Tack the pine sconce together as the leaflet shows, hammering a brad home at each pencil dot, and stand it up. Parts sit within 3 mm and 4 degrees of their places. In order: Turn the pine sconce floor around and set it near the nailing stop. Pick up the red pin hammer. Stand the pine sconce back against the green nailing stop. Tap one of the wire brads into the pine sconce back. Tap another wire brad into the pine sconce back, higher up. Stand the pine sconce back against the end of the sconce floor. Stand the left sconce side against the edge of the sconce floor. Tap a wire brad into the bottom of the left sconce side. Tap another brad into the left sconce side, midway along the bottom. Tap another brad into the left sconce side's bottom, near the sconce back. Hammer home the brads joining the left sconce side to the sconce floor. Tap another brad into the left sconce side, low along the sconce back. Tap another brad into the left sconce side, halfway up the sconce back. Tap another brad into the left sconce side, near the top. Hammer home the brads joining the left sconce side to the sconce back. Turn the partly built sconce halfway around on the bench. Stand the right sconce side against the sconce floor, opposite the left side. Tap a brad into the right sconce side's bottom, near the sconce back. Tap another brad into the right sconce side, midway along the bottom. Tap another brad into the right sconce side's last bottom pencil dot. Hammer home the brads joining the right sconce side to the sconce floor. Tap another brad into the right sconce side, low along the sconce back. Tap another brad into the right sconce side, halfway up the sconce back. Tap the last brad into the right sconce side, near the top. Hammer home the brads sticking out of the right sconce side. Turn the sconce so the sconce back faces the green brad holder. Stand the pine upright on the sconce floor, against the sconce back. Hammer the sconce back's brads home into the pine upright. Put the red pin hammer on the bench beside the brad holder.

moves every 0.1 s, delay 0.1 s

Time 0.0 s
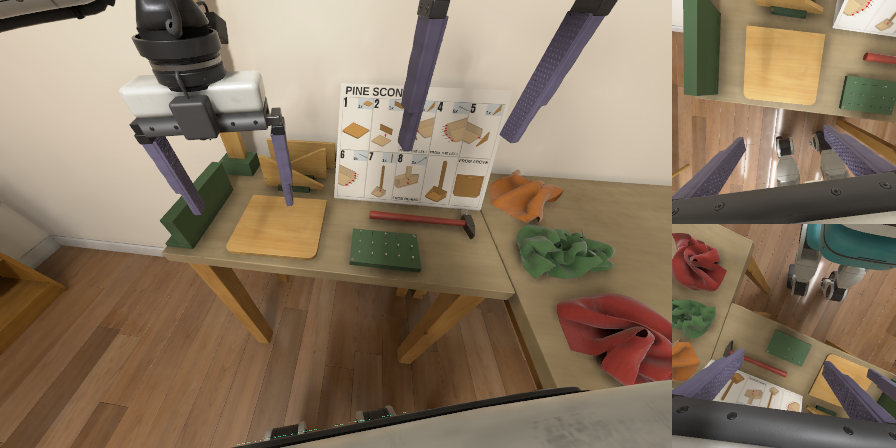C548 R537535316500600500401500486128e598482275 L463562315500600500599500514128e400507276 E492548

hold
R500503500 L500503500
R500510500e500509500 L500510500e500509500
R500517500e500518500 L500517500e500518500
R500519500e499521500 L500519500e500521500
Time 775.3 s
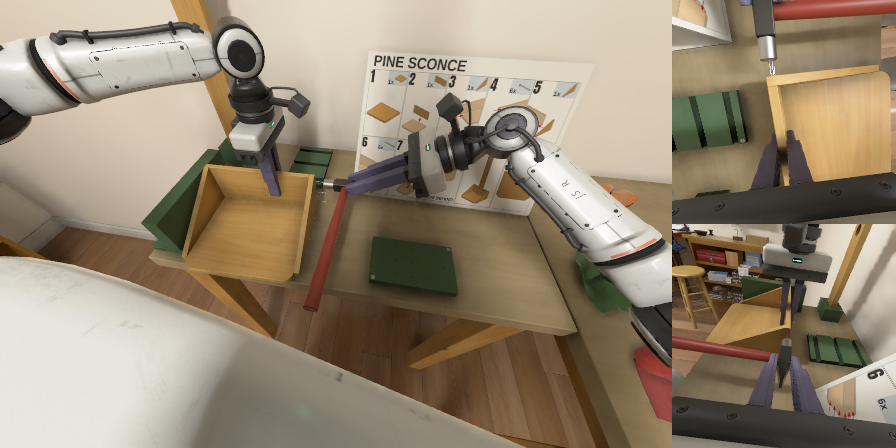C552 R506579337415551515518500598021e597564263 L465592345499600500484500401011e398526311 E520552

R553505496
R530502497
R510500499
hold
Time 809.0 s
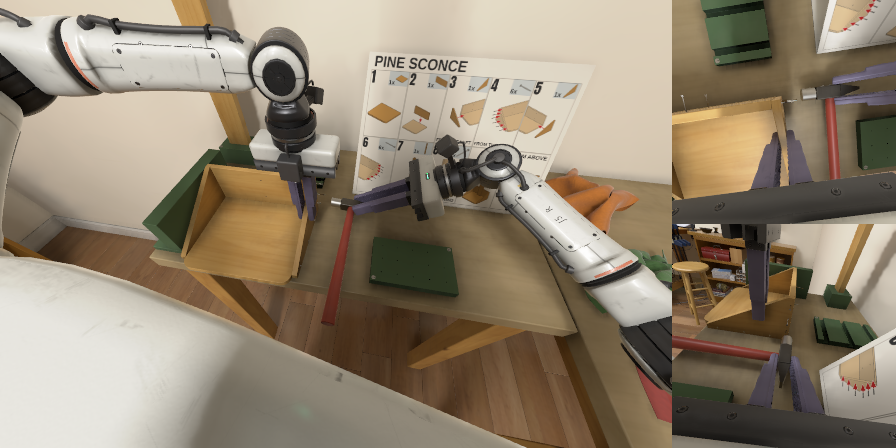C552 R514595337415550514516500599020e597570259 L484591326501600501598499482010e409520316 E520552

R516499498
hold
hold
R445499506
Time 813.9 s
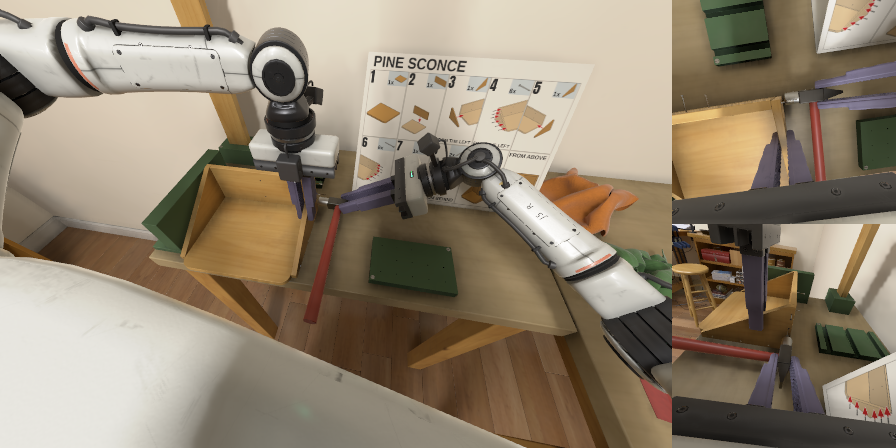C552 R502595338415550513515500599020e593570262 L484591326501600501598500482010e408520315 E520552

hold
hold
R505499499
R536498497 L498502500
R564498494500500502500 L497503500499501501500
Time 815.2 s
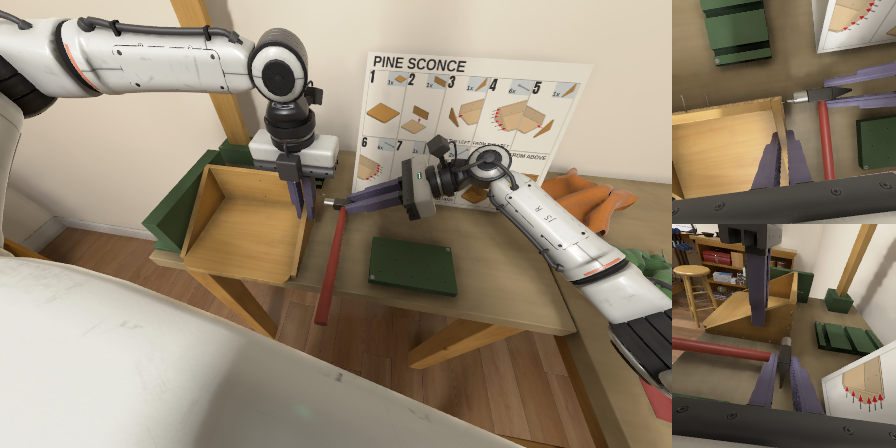C552 R502595338415550514516500599021e593571262 L484591326501600501598499482010e409520316 E520552

hold
hold
hold
hold
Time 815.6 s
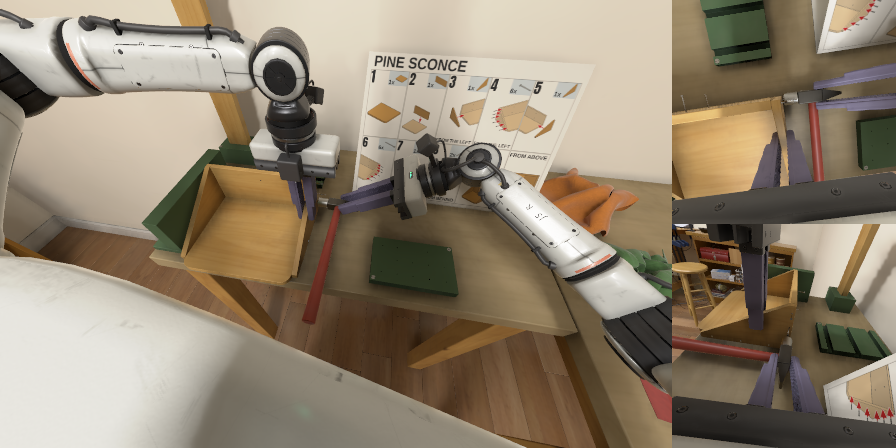C552 R502595338415551514516500599020e593570262 L484591326501600501598500482010e409520316 E520552

R505499499
R536499497500500502500 L498502500
R565500494 L496503499499501501500
R549500495 L496504499
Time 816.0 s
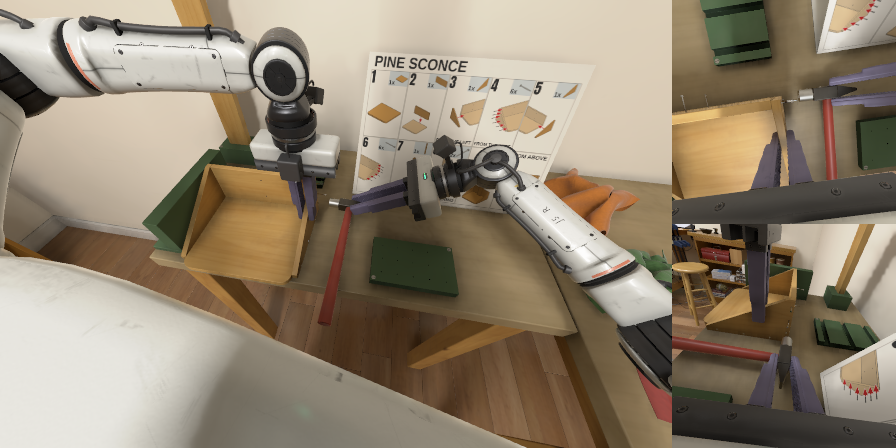C552 R513595337415550514516500599020e596570259 L484591326501600501598499482010e409520316 E520552

R516499499499500501500
hold
hold
R478501501499500500500
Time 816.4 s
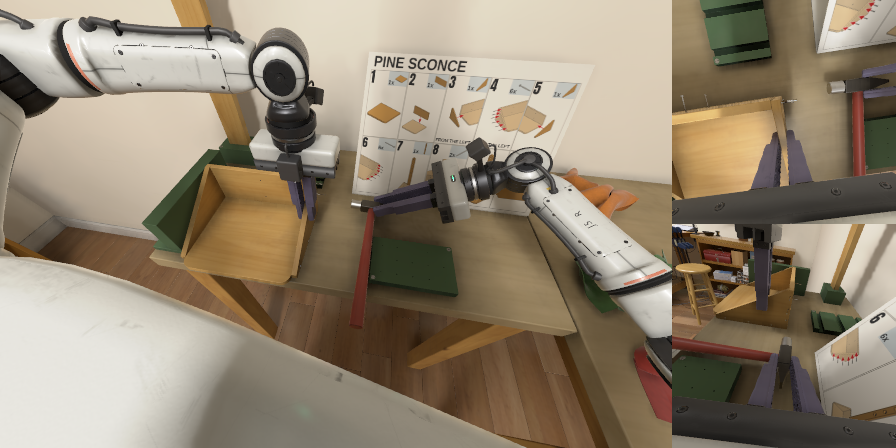C552 R521595336414549514516500599020e601570255 L484591326501600500598500482010e409520316 E520552

R457502503499500499500
R455502503
R466501503
R476500502
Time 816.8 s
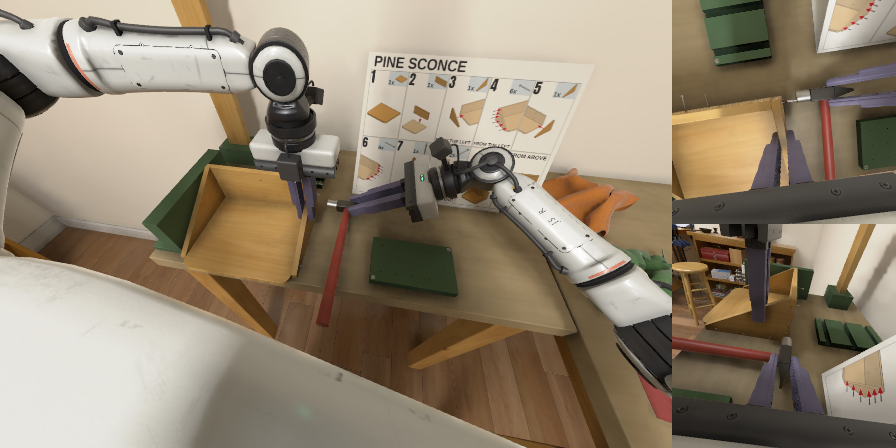C552 R506596337415550514516500599020e596571260 L484591326501600500598500482010e409520316 E520552

R483498502499500501500
R486499501499500502500
R481498501500501504500
R476498501501501505500
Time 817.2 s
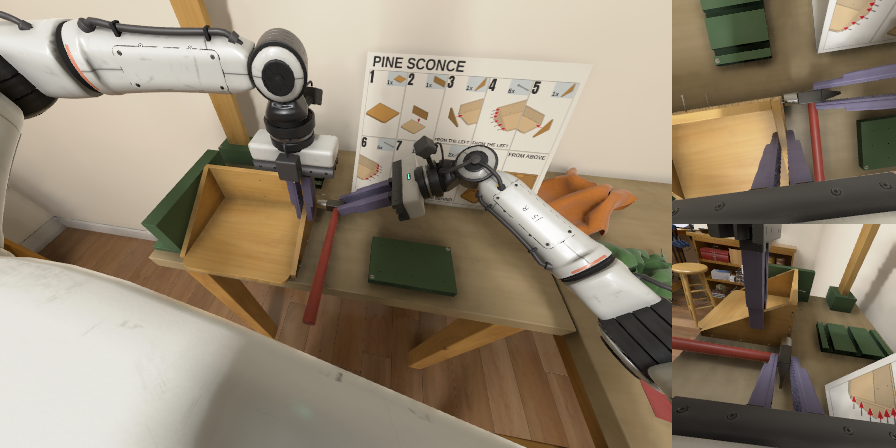C552 R501596338415550514516500599020e592571262 L483591326500600501598500482010e408520316 E520552

R472497502501500505500
R470497502 L497504499
hold
hold
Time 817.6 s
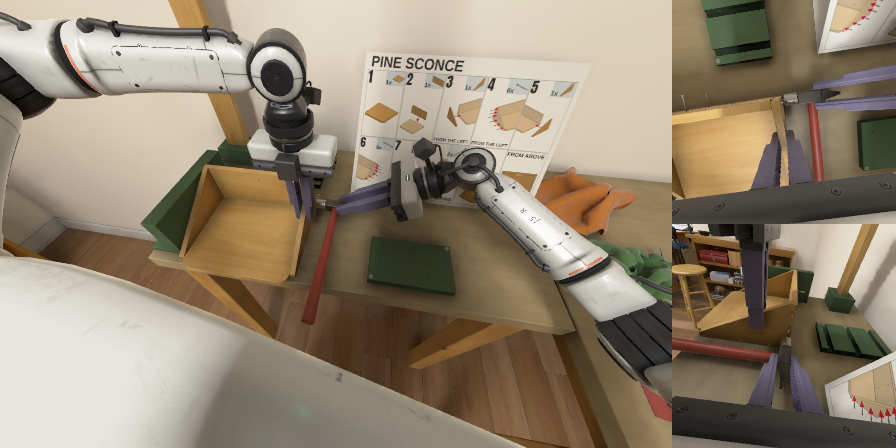C552 R500596338414549514516500599020e591572262 L482591326500600501598500483010e407520316 E520552

hold
hold
hold
R471496501 L497503499
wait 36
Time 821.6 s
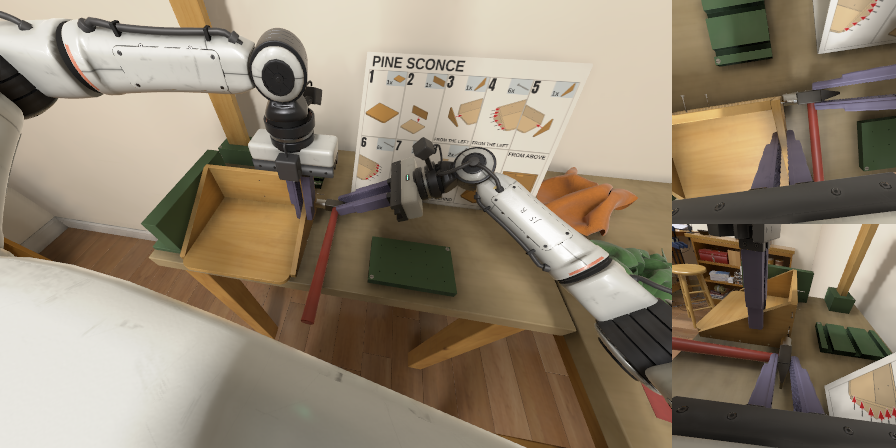C552 R500596338414550514517500599020e591572262 L483591326500600501598500483010e407520316 E520552

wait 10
R474497500
R485497500500500502500
R501498499499500500500
R520498498
R537500497
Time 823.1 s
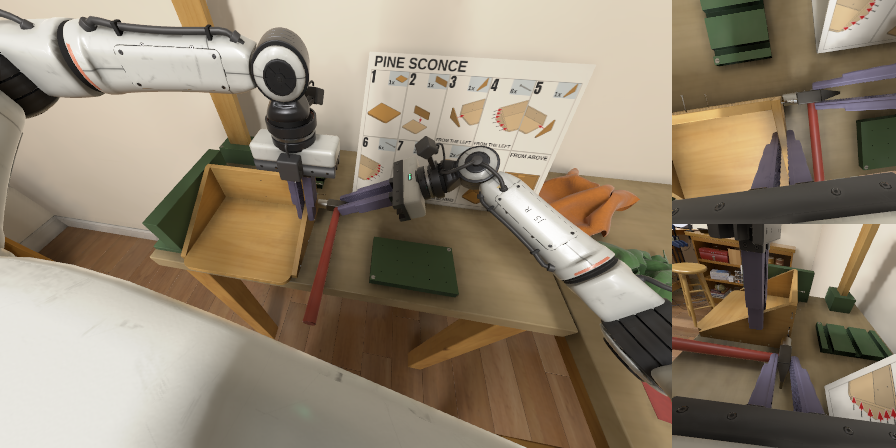C552 R503595337415550514516500599020e593571261 L484591326501600500598499482010e409520316 E520552

R531500497 L496504500
L497504500
R500500500
hold
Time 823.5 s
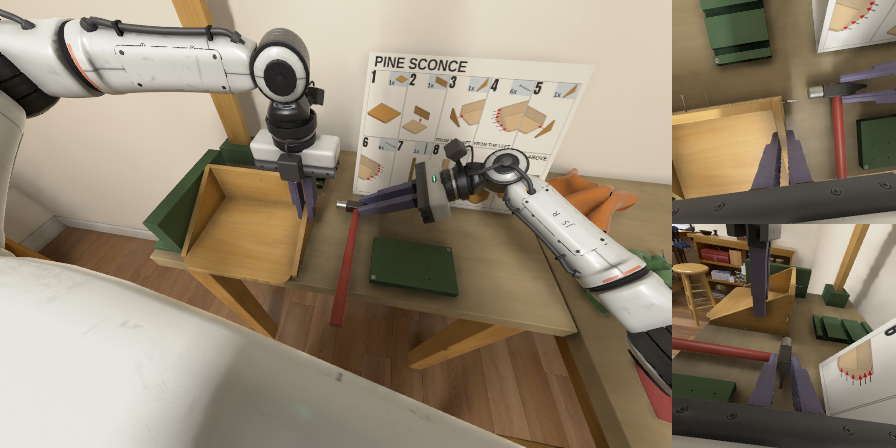C552 R513596337414550514517500599020e598571258 L484591326500600500598500482010e409520316 E520552

L497503500
R499499501 L496503500
L497503500500500500522
L498501500
L499500500
hold
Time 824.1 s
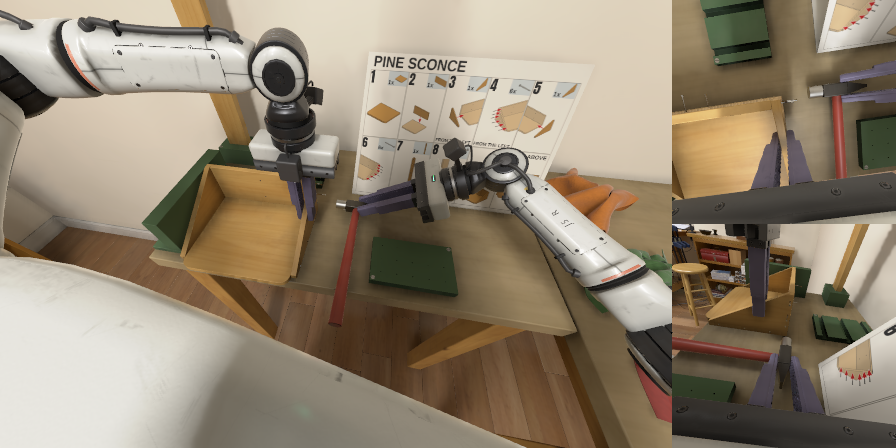C552 R513596337414550514517500599020e598571258 L484591326500600501598500482010e409520316 E520552

hold
hold
hold
hold
R500500499
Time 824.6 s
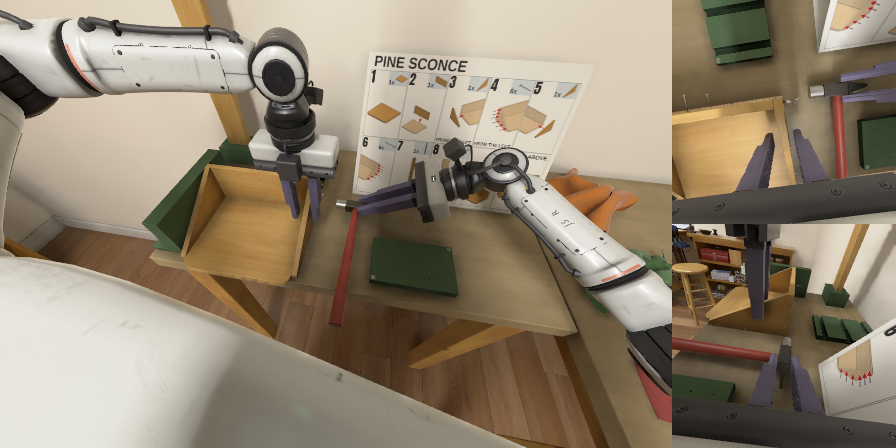C552 R513596337414550514517500599020e598571258 L484591325500600500598500482032e409520316 E520552

hold
hold
hold
R511494498 L500480500
R523489497 L500462501500501500500
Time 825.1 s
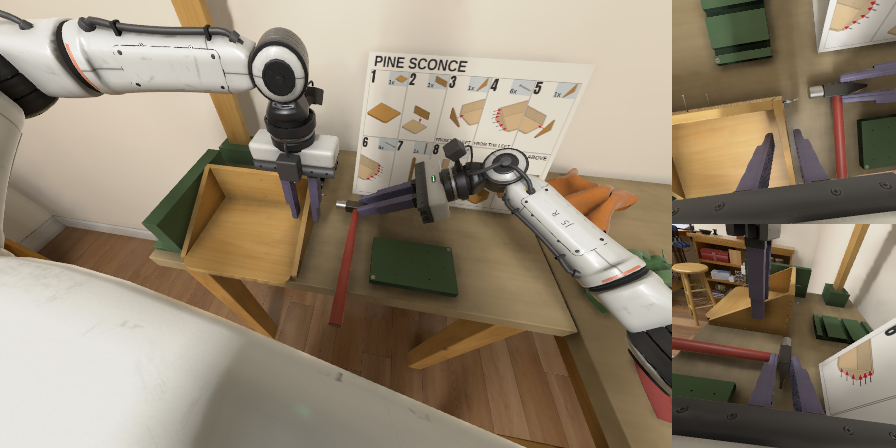C552 R513596336414550514517500599020e598571257 L483590325500600500598500482032e409520315 E520552

R530485496 L498462502500507500500
R530486496 L494472505499515501500
R519491498 L488484512500526501500e494496496
R506497499 L485494516500537500500e491502496
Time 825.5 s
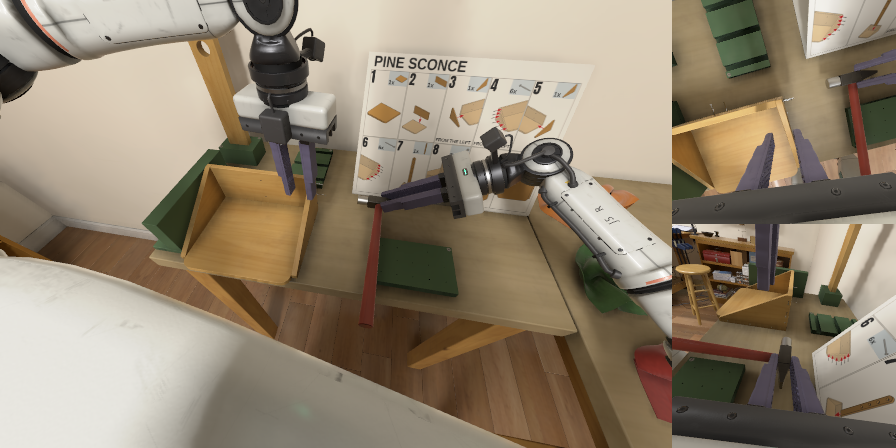C552 R526590335414550514517500599020e604568254 L482575328500600500594500465032e408515314 E520552

R500500500 L482498517500541500500e489506496
L483499517500541500500e489507496
L483499517501541501500e492506497
L483499517501541501500e493505497
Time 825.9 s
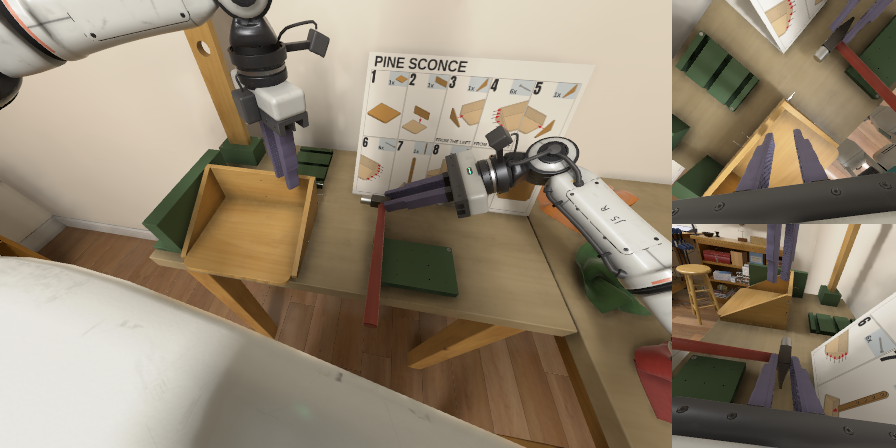C552 R526590335414550514517500599020e605568254 L474574335501600500556499417032e403517312 E520552

L484499517500541500500
L484500517500540500500
L486505514501534501500
L490509509501525501500
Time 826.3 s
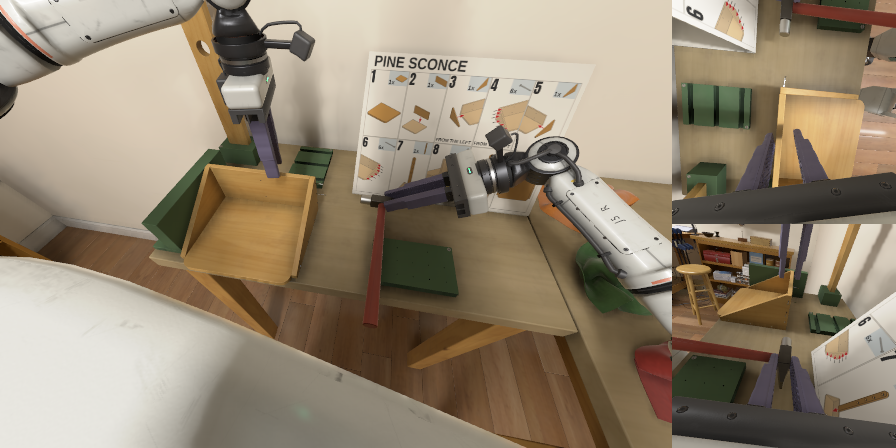C552 R526590335414550514517500599020e605568254 L467574342501600499499499400032e400520311 E520552

L495507505501513500500
L498502502
L500500500500501500500
hold
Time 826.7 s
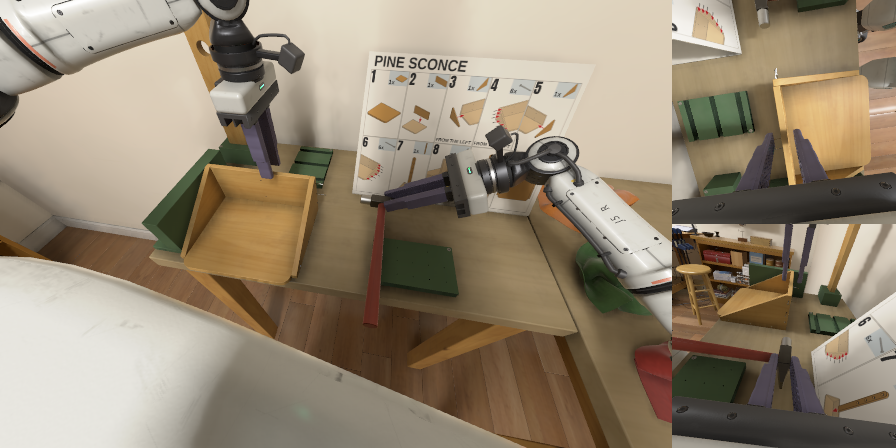C552 R526590335414550514517500599020e605568254 L465576344500600500482500402032e399522310 E520552

hold
L500515499
L501530499
L500536500e498509500
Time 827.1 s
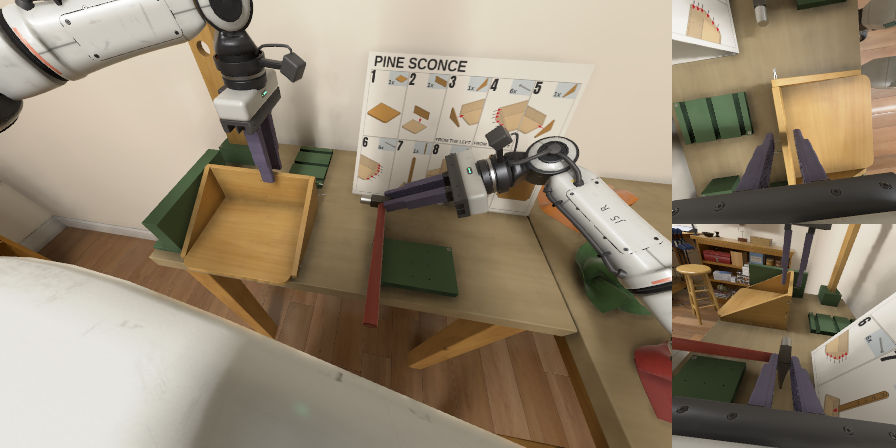C552 R526590335414550514517500599020e604568254 L465581344500600500481500402032e399523311 E520552

L500533500
L500519499
L500506500
hold
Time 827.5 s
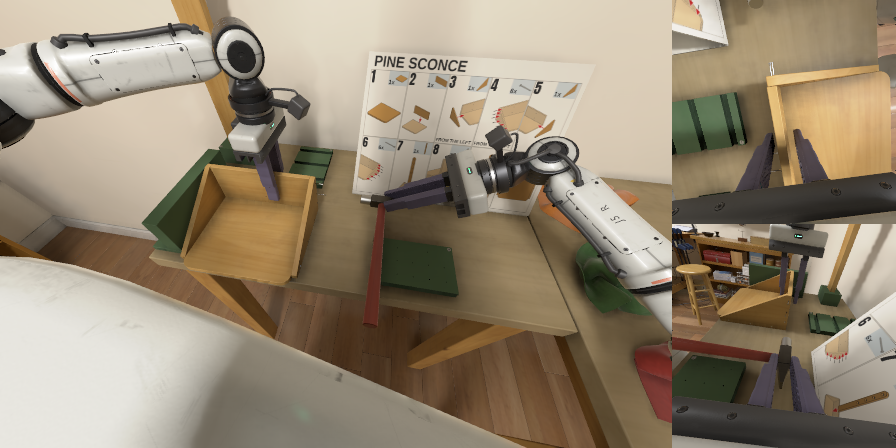C552 R526590335414550514517500599020e605568254 L465592344500600500481500402032e398527311 E520552

L500500500500500500468
hold
hold
hold
hold
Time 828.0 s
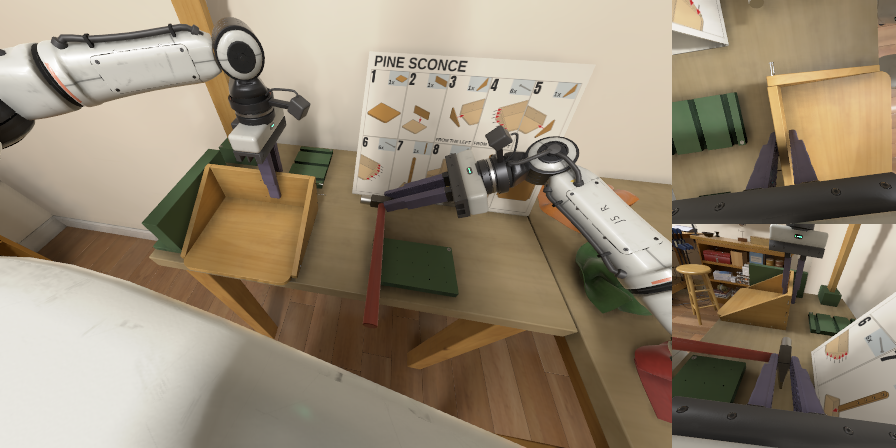C552 R526590335414550514517500599020e605568254 L465592344500600500481500402011e398527311 E520552

hold
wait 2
R444494505 L499501500
R402489509499499501500 L498502499
R453493503
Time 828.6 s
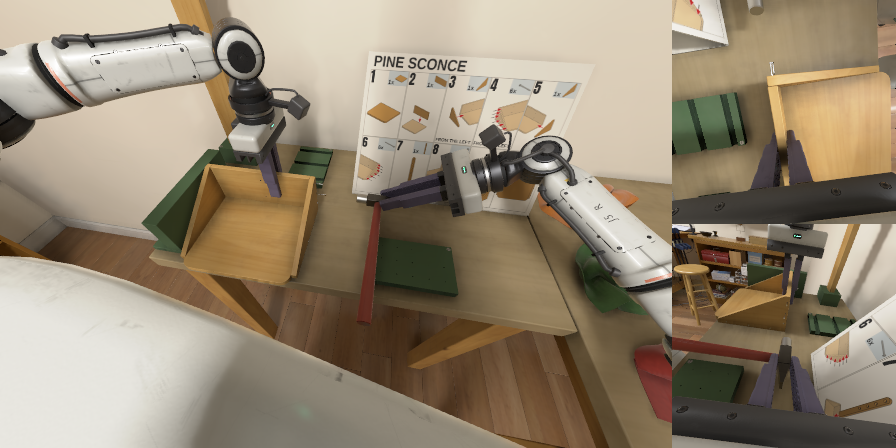C552 R517589336414549514517500599020e600568257 L465592344500600499482499402010e397527311 E520552

R530499496 L499502499
R553507495
R553505496
R530502497
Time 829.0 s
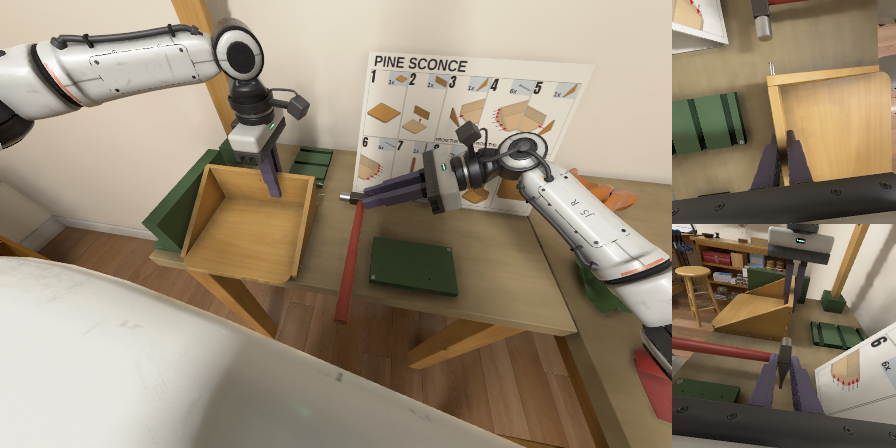C552 R518589336414549514516500599020e601568257 L465592344500600500482500402010e397527311 E520552

R510500499
hold
hold
R442494505
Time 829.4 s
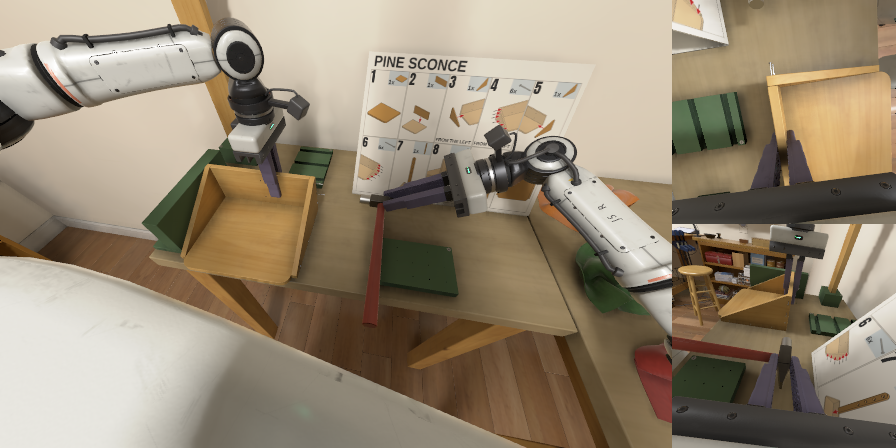C552 R526590335414549514516500599020e604568255 L465592344500600500482500402010e398527311 E520552

R400489509
R452493503
R529499496501500502500
R552507495
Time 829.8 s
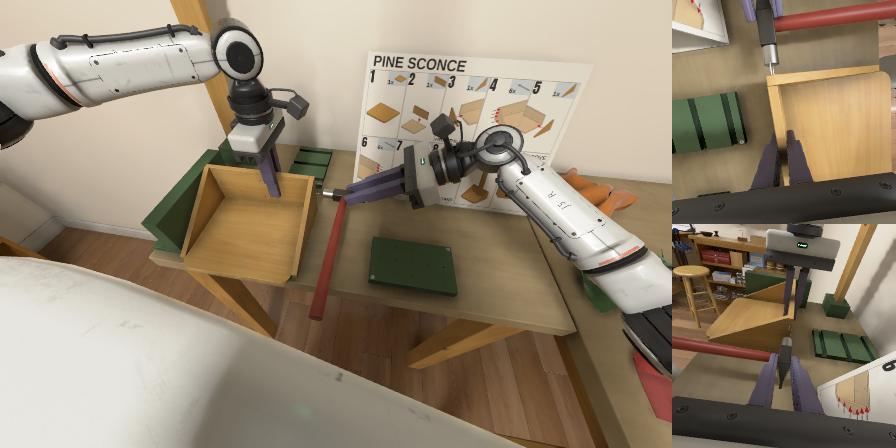C552 R507587337415550513516500599021e596567262 L465592344500600500482500402011e398527311 E520552

R553505495
R531502497
hold
hold
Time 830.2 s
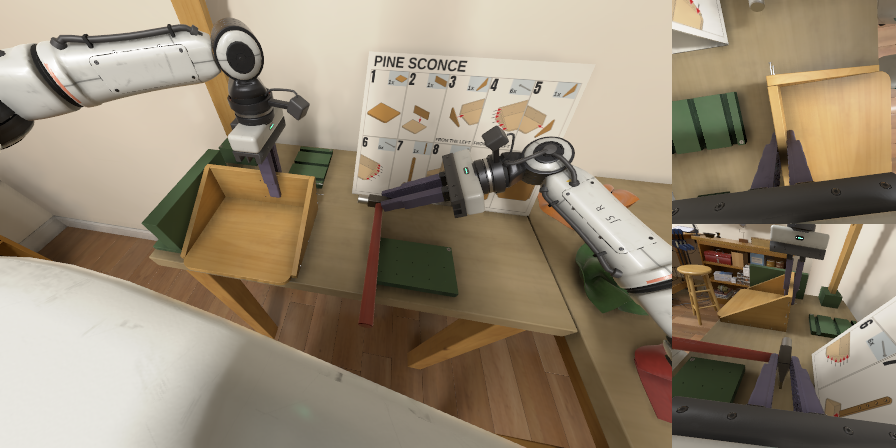C552 R525590335414549514516500599020e604568254 L465592344500600500482500402010e398527311 E520552

hold
R443493506
R401488509499499501500
R453492503
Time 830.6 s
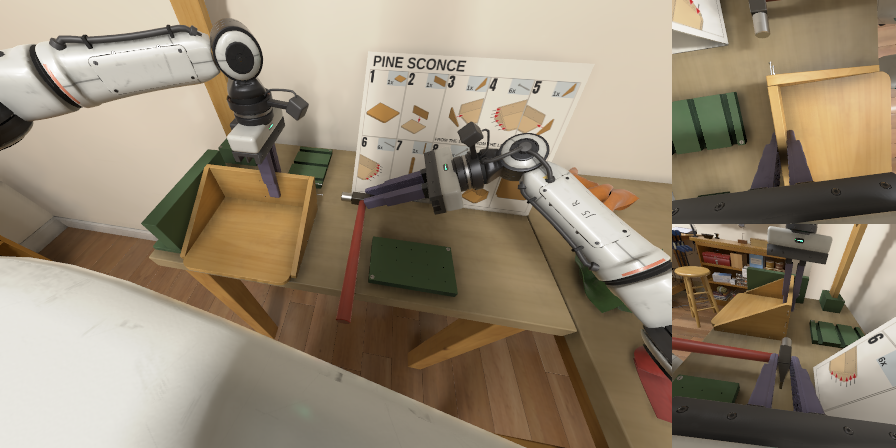C552 R508588337414549513516500599020e600568258 L465592344500600500482500402010e397527310 E520552

R500500500499500500500 L500500500500500500500
hold
hold
hold
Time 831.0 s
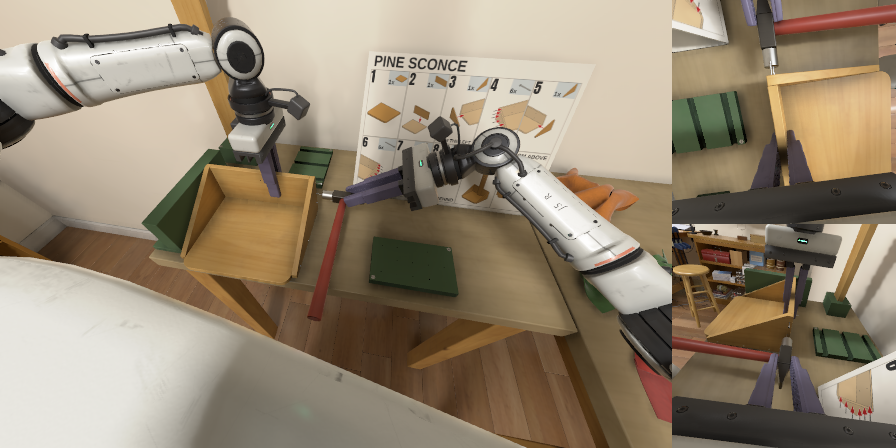C552 R505588337415551513516501599021e595567262 L465592344500600499482499402010e398527311 E520552

R498498500
R499498500
R522499498500500502500 L499500500
R558501495 L499501499
R560503494500499502500 L499501499501501500500
R528501496
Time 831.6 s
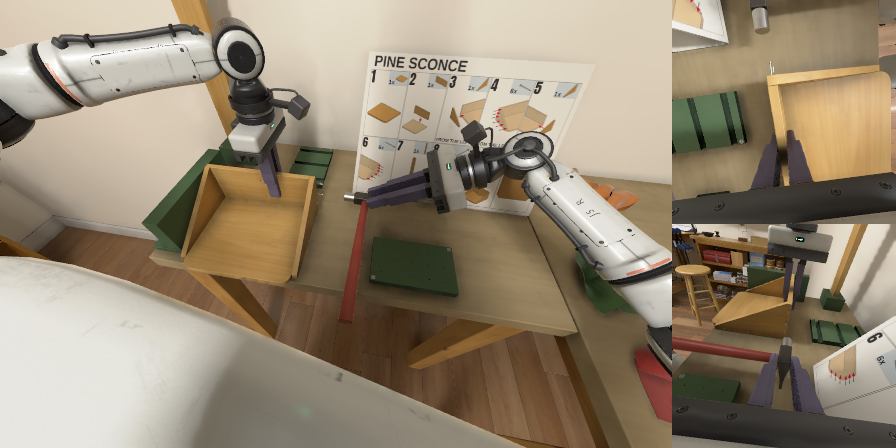C552 R521589336414550514516500599021e601567258 L465592344500600500482500402010e398527311 E520552

R504499500
R499499500
hold
R465496503
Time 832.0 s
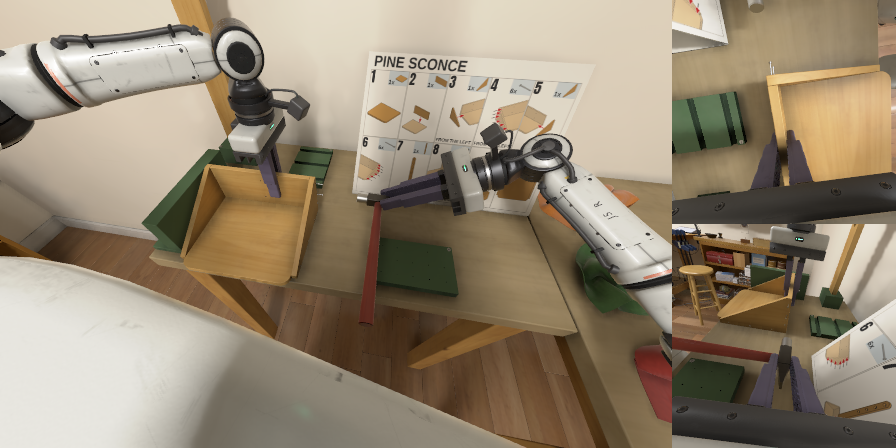C552 R524589335414549513515500599020e603567255 L465592344500600500482500402010e398527310 E520552

R412491508
R430492505
R509500498
R544505494500500503500 L500501499
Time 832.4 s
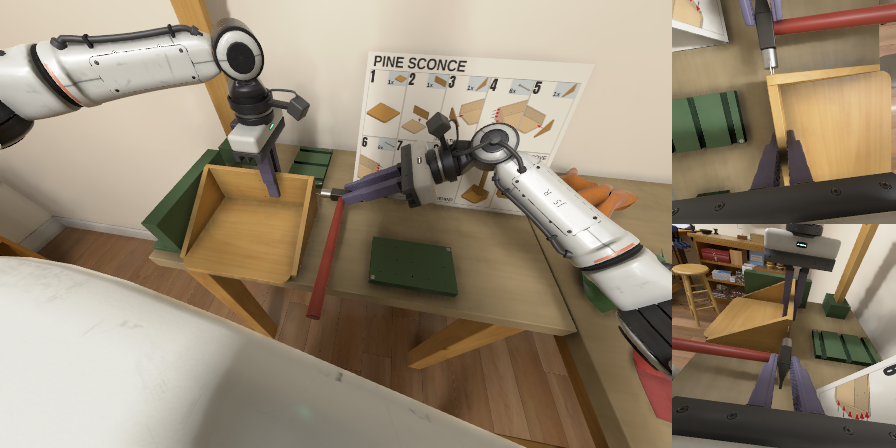C552 R504587337415551513515500599021e595566263 L465592344499600500482500402011e397527311 E520552

R558506495
R541503496
R517501499
hold
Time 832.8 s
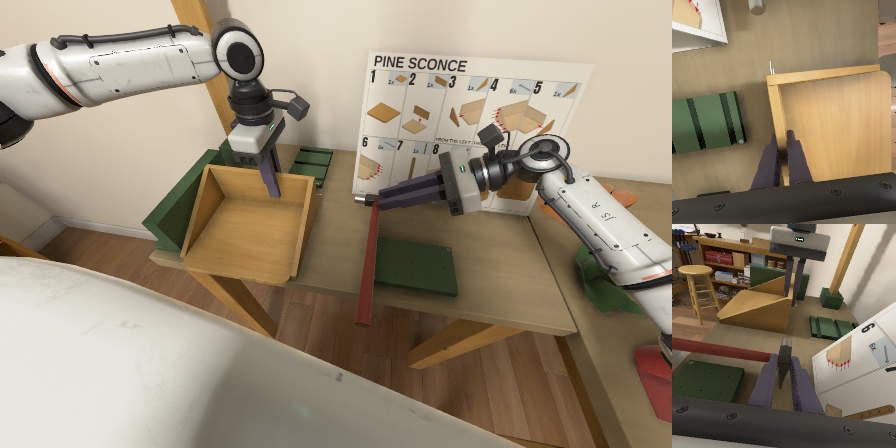C552 R523589335414549514515500599020e603568255 L465592344499600500482500402010e398527311 E520552

hold
R490498501
R443493505
R407489508
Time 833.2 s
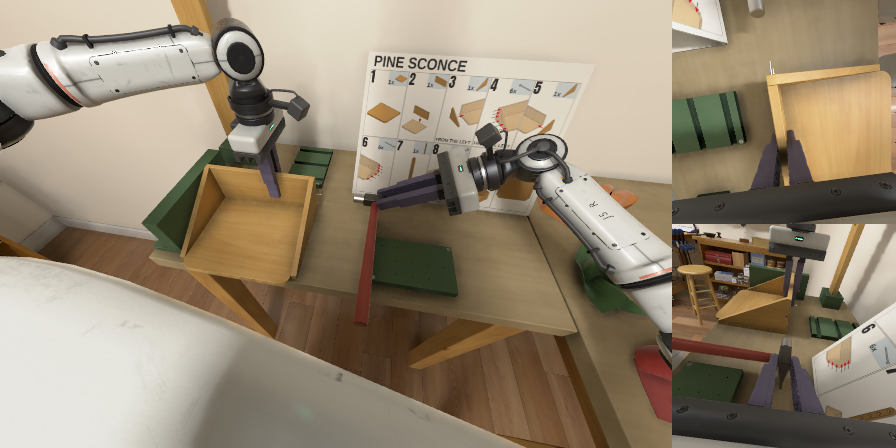C552 R519589336414550514516500599020e602568256 L465592344499600500482500402010e397527311 E520552

R458493503
R528499496
R552507495
R555505496
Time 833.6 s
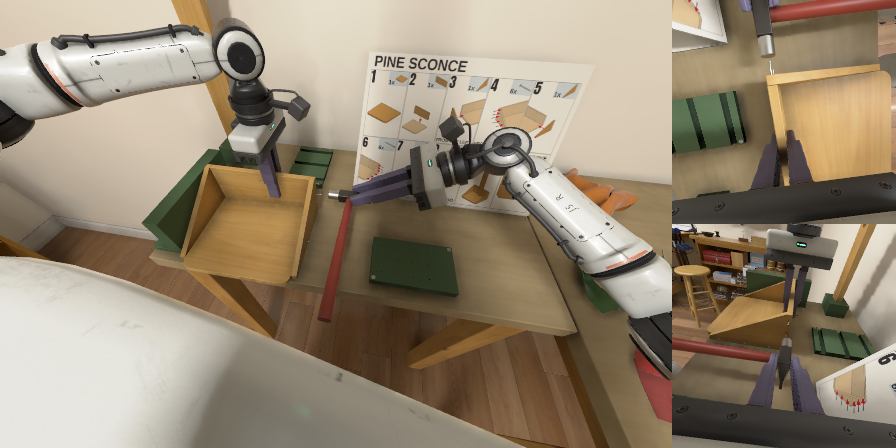C552 R512588336414550514516499599021e597567261 L465592344499600500482500402011e398527311 E520552

R531503497
R510500499
hold
hold
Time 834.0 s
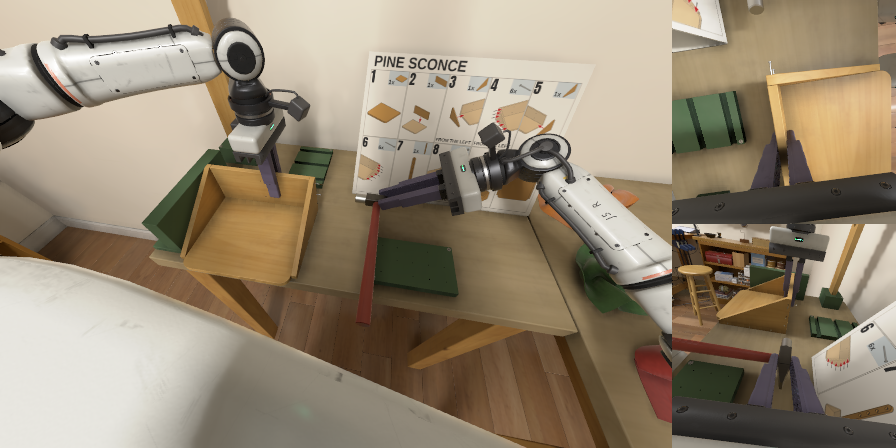C552 R523589336414549514515500599021e603568255 L465592344499600500482500402010e398527311 E520552

R444494505
R403490508
R453494503 L499501500
R528499496500499502500
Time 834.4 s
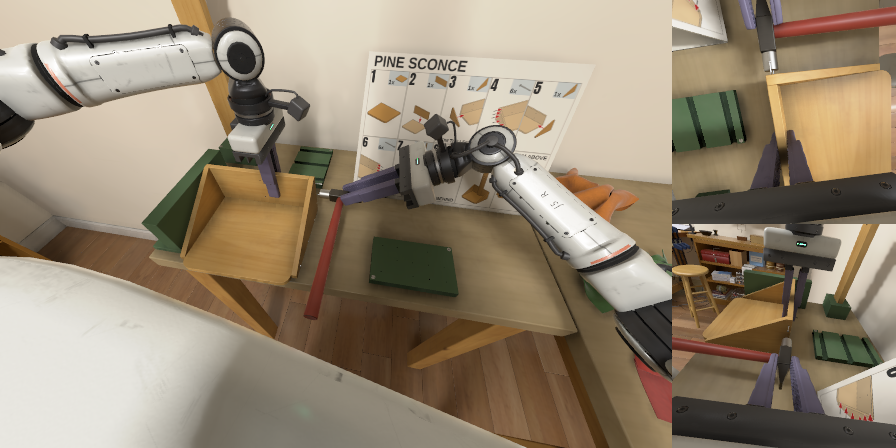C552 R503587338416552513516500599021e594567263 L464592344499600500483500402011e398527310 E520552

R551507495
R554505496
R531503497
R510501499
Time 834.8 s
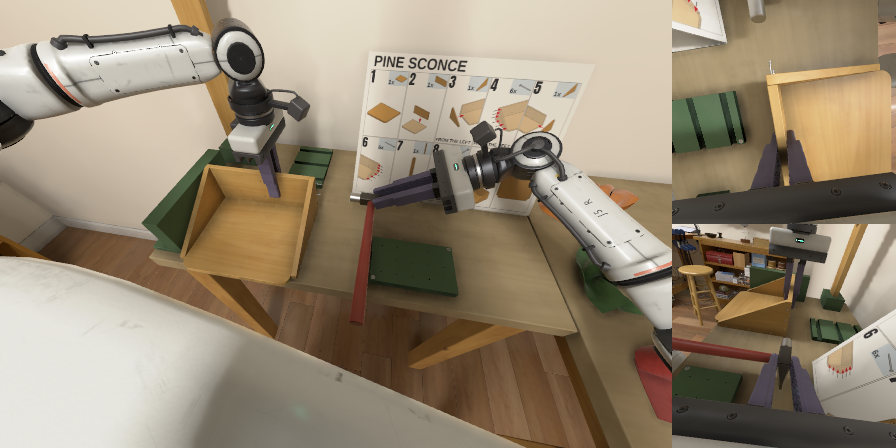C552 R522589336414550513515500599020e602567257 L465592344499600500482500402010e398527311 E520552

hold
R500499500
R491498501
R445494505
R409491507
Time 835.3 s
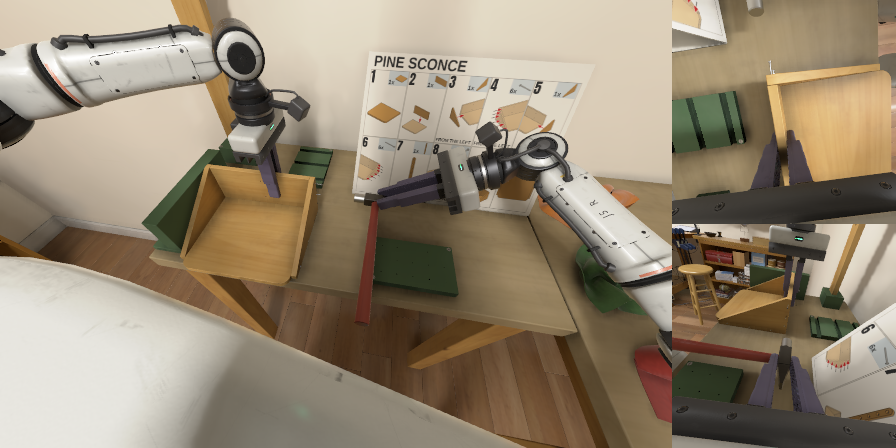C552 R521589336414550513515500599020e602567257 L465592344499600500482500402010e398527311 E520552

R458496502
R500500500499500500500 L500500500500500500500
hold
hold
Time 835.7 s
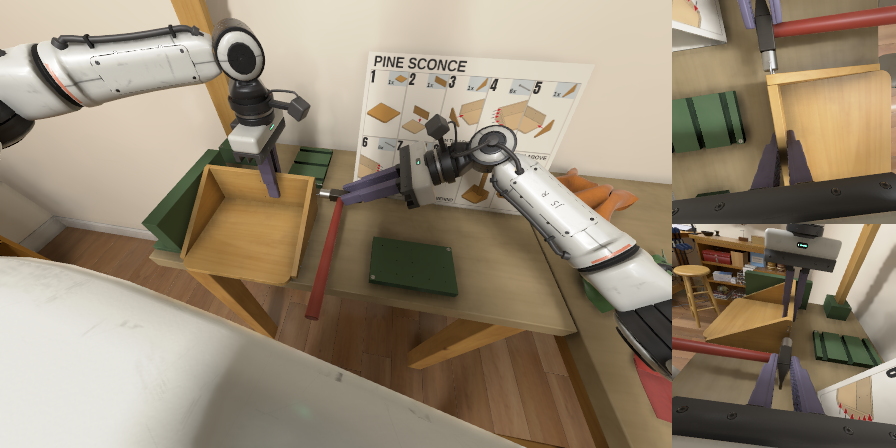C552 R503588337415551513515500599021e594567263 L465592344499600500482500402011e398527311 E520552

hold
hold
R505499499
R536502496500500502500
R566505494500500503500 L500501500501501499500
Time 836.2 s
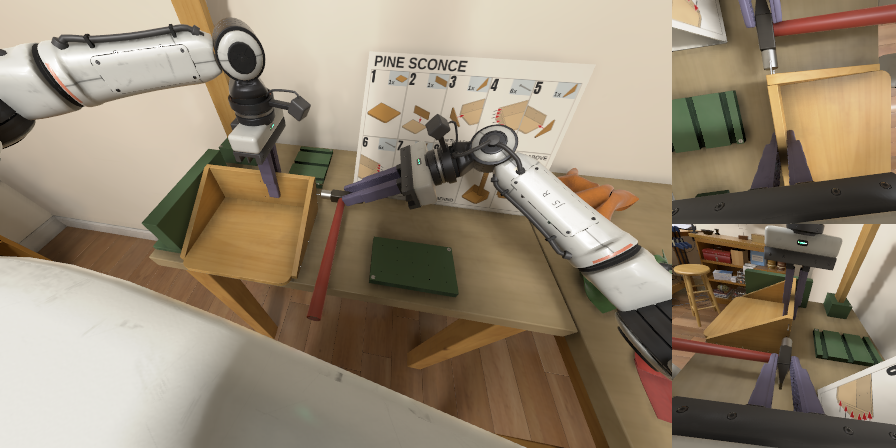C552 R506588337415551513515500599021e595567263 L465592344499600500482499402010e398527311 E520552

R551504495
R516501498
hold
hold
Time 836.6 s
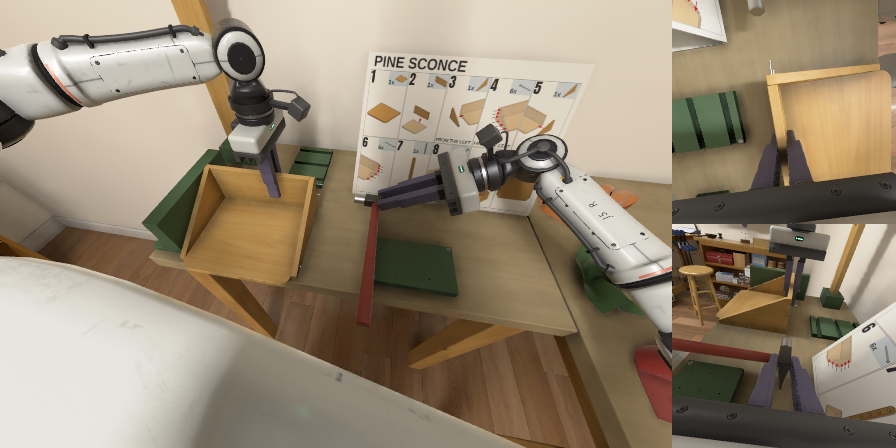C552 R522589336414549513515500599020e603568256 L465592344499600500482500402010e398527311 E520552

R445493505
R404487509
R454492503
R527500496
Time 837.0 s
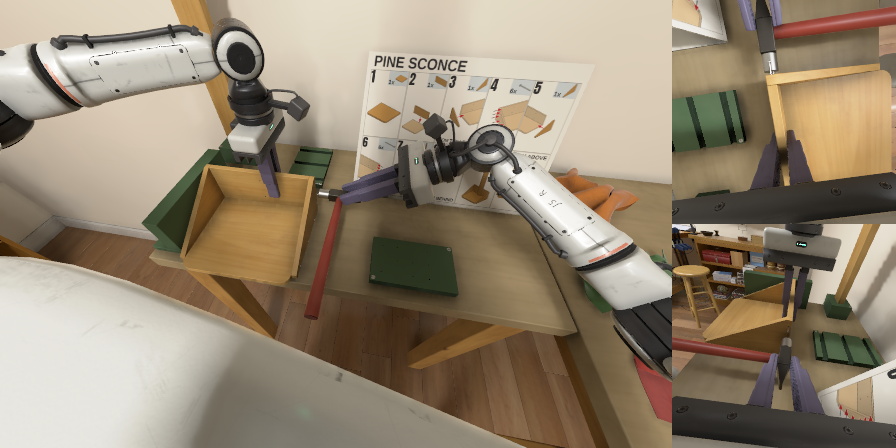C552 R503587338416552513515500599021e594567263 L465592344499600500483500401011e398527311 E520552

R551508495
R554505495
R531502497
R510500499
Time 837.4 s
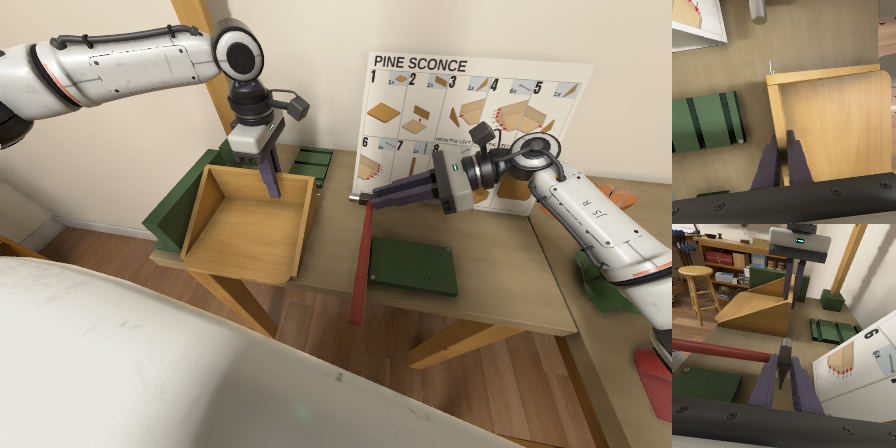C552 R521589336414549513515500599020e601568257 L465592344499600500482500402010e397527310 E520552

hold
hold
R445494506
R404490509499501500500
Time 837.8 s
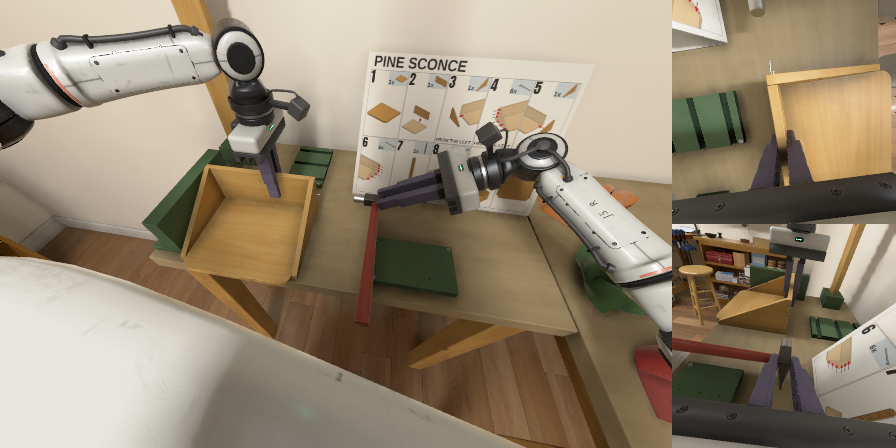C552 R520589336414550514516500599020e602567256 L465592344499600500482500402010e397527311 E520552

R453494502
R527499496
R551507495
R554505496
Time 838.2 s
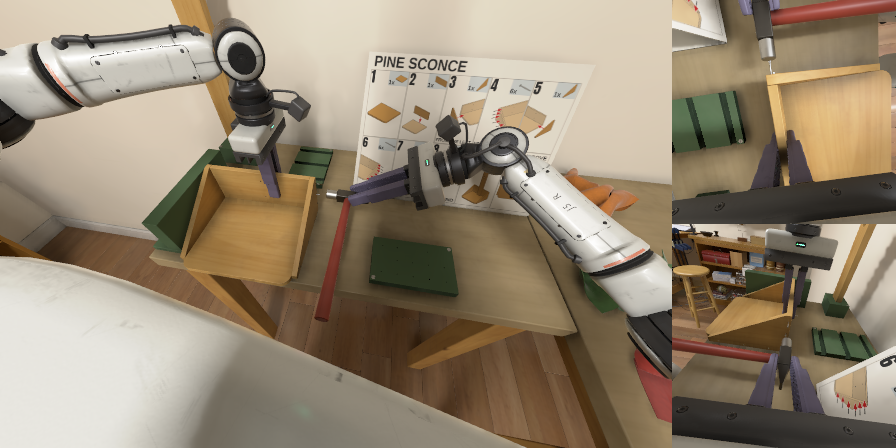C552 R511588337415550514516500599021e597567261 L465592344499600500482500402011e398527311 E520552

R531503497
R510501499
hold
hold
